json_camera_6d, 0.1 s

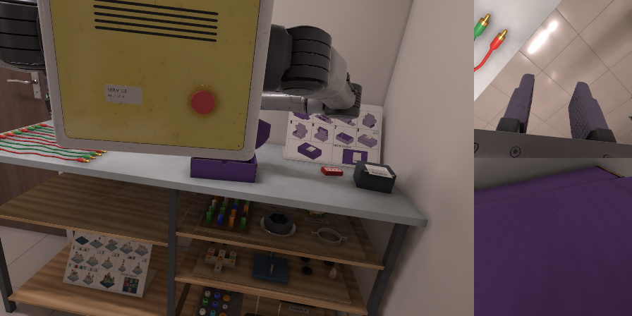R 4 -40 1028, -10 93 34, 99 9 4, 74. L -504 -96 854, 6 91 42, 45 35 -82, 40. Base. Camera 415, 10 -93 -34
{"right": {"position": [0.004, -0.040, 1.028], "rotation": [-0.009, -0.343, 0.939, 0.995, 0.095, 0.044], "gripper": 0.074}, "left": {"position": [-0.504, -0.096, 0.854], "rotation": [0.892, -0.235, 0.386, 0.448, 0.352, -0.822], "gripper": 0.040}, "base": [0.000, 0.000, 0.000]}

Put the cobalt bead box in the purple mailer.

{"right": {"position": [0.003, -0.026, 1.033], "rotation": [-0.009, -0.344, 0.939, 0.995, 0.095, 0.044], "gripper": 0.072}, "left": {"position": [-0.504, -0.096, 0.854], "rotation": [0.892, -0.235, 0.386, 0.448, 0.352, -0.822], "gripper": 0.040}, "base": [0.000, 0.000, 0.000]}
